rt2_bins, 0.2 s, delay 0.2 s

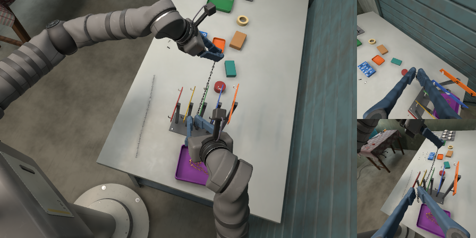R 500 -129 1138, 40 65 -65, 83 -55 -3, 6. L 729 -19 1140, 60 -40 -69, -52 -85 5, 5. Camera 243 -268 1781, 33 25 -91, 70 -71 6

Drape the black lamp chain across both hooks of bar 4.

0 132 123 125 127 127 125 255 131 123 125 128 128 127 255
